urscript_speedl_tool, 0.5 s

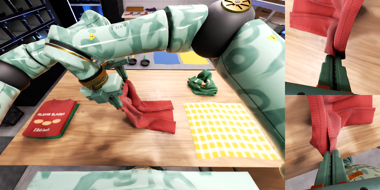R -89 299 192, 27 96 -1, 96 -27 0, 3. L -86 307 355, 29 96 -2, -96 29 -1, 3. Base. Head 0 52. Camera 1351, 0 78 62, 100 0 0

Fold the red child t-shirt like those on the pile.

speedl(in_tool([0.001, -0.021, 0.012, 0.03, 0.01, 0.00]), a=5) # right
rq_move(255) # right
speedl(in_tool([0.000, 0.022, 0.010, -0.01, 0.00, 0.00]), a=5) # left
rq_move(255) # left
set_base([0.000, 0.000, 0.000])
set_head([0.00, 0.00])
